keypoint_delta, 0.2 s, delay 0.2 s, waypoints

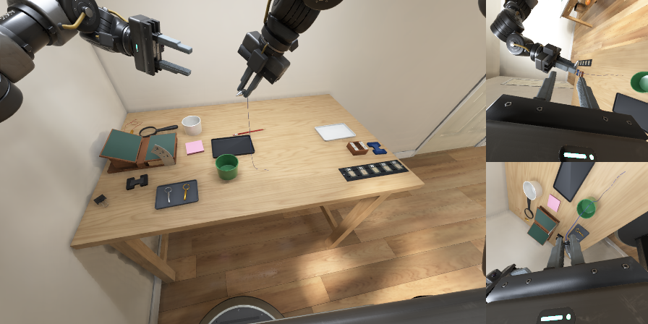R 5 230 483, -46 87 17, 73 48 -48, 13. L -139 159 485, 94 26 -21, -26 97 2, 41. Base. Camera 582, 0 73 68, 100 0 0

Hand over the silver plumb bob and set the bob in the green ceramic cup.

R494448504485491481468483503 L545502494509480497498478497 B500500500
